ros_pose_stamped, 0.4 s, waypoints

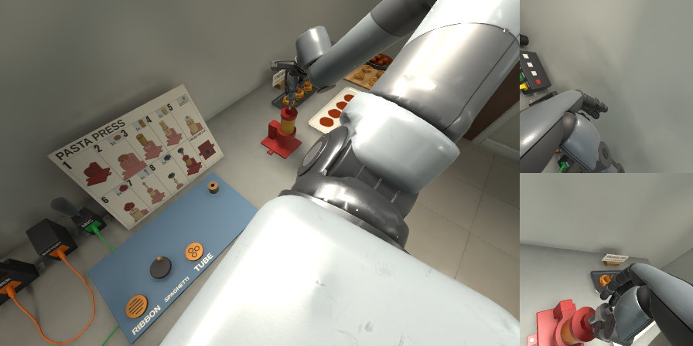R 350 -629 250, 1 0 -100, 58 -81 0, 34, tips 17 21 124, 26 72 125, 6 72 124, -13 40 66. L 474 281 495, 50 -87 4, -82 -45 36, 96, tips 17 13 122, 29 -106 123, 6 -107 125, -18 -107 121. Base. Head -56 55. Camera 90 -59 682, 32 -47 -82, -83 -56 0
right_pose: {position: {x: 0.3499, y: -0.6290, z: 0.2501}, orientation: {x: -0.952, y: -0.306, z: -0.004, w: 0.001}}
right_gripper: {position: 0.0345}
right_thumb: {thumb_x: 0.0166, thumb_y: 0.0213, thumb_z: 0.1237}
right_index: {index_x: 0.0258, index_y: 0.0724, index_z: 0.1250}
right_middle: {middle_x: 0.0056, middle_y: 0.0722, middle_z: 0.1243}
right_ring: {ring_x: -0.0131, ring_y: 0.0402, ring_z: 0.0661}
left_pose: {position: {x: 0.4743, y: 0.2813, z: 0.4948}, orientation: {x: 0.653, y: -0.233, z: 0.546, w: 0.470}}
left_gripper: {position: 0.0960}
left_thumb: {thumb_x: 0.0169, thumb_y: 0.0126, thumb_z: 0.1220}
left_index: {index_x: 0.0291, index_y: -0.1059, index_z: 0.1235}
left_middle: {middle_x: 0.0056, middle_y: -0.1069, middle_z: 0.1246}
left_ring: {ring_x: -0.0180, ring_y: -0.1070, ring_z: 0.1210}
base: {forward: 0.0000, left: 0.0000, turn_left: 0.000}
head: {pan: -0.978, tilt: 0.964}

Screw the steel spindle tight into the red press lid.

right_pose: {position: {x: 0.3476, y: -0.6289, z: 0.2505}, orientation: {x: -0.730, y: -0.683, z: -0.006, w: -0.001}}
right_gripper: {position: 0.0346}
right_thumb: {thumb_x: 0.0167, thumb_y: 0.0208, thumb_z: 0.1237}
right_index: {index_x: 0.0262, index_y: 0.0725, index_z: 0.1249}
right_middle: {middle_x: 0.0056, middle_y: 0.0720, middle_z: 0.1243}
right_ring: {ring_x: -0.0132, ring_y: 0.0402, ring_z: 0.0662}
left_pose: {position: {x: 0.4748, y: 0.2810, z: 0.4951}, orientation: {x: 0.654, y: -0.233, z: 0.546, w: 0.470}}
base: {forward: -0.0001, left: 0.0000, turn_left: -0.001}
head: {pan: -0.976, tilt: 0.963}
